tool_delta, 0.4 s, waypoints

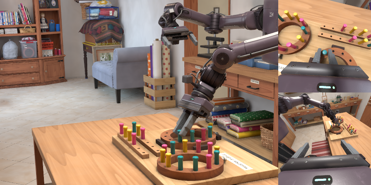R 179 154 1876, 24 40 -88, -97 5 -24, 110. L 117 384 1331, -55 78 -31, -49 0 87, 24. Camera 1303, -1 19 98, 100 3 0

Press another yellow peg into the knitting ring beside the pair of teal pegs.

R500499500500500500500 L503500495500499500498
